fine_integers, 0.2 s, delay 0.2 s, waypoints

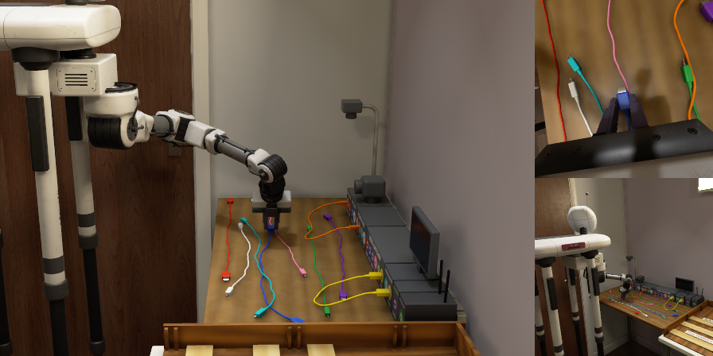R 649 212 28, 0 44 -90, 100 -1 0, 20. Base. Camera 590 -1668 728, 2 96 -28, 100 -2 1
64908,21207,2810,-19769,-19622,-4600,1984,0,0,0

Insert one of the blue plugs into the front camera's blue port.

64975,24206,6810,-21699,-17862,-5051,0,-15,-20,-1
